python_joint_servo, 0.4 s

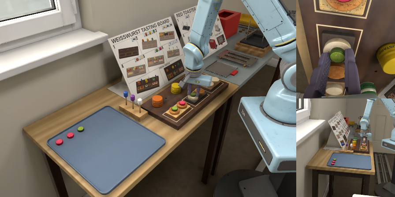R joints 23 35 -8 135 21 13 57, 374 -175 61, 0 0 -100, 92 -39 0, 24. Torso joints 504. Camera 586 703 647, -3 -82 -57, -100 3 0
arm.servo_j([0.398, 0.619, -0.136, 2.352, 0.374, 0.223, 0.986])
arm.gripper.move(0.024)
torso.move(0.504)

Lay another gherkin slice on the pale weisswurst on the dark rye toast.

arm.gripper.move(0.039)
